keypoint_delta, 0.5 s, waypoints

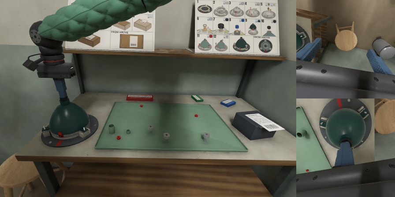R -327 234 487, 0 100 0, -100 0 -1, 0. L -659 105 322, 0 100 0, -100 0 1, 110. Base. Camera 401, 1 44 90, 100 -3 0

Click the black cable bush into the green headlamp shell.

R500519499 L500499499
